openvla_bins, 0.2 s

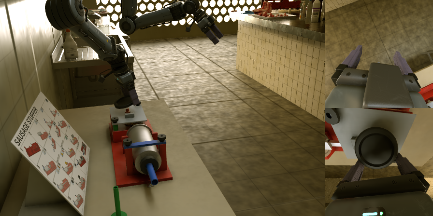R -134 -42 1437, 28 84 46, -45 -31 84, 92. L 280 -351 1666, 65 75 13, -34 45 -83, 94. Base. Camera 643, -4 -93 -37

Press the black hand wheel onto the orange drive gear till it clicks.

128 128 128 128 128 128 212 128 128 128 128 128 128 255 128 128 128
